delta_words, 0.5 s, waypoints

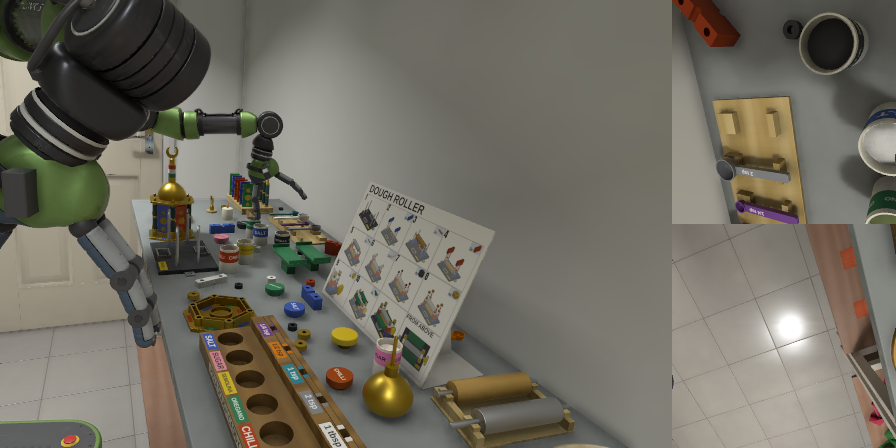R -213 201 348, 0 100 0, 98 0 18, 126, tips 0 -75 146, 12 74 147, -12 74 147. L -134 326 1355, 47 88 9, -86 48 -16, 126, tips 0 75 145, 12 -74 147, -12 -74 147. Base. Camera 456, 3 26 96, 100 -10 0

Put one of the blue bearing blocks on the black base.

R left 3 down 16 away 26 tipaway 4 ccw 13 tipleft 2 close 22t500514499i500486499m500486499 L left 31 up 14 away 5 tipaway 11 cw 1 tipright 3 close 21t500486500i500514500m500514500
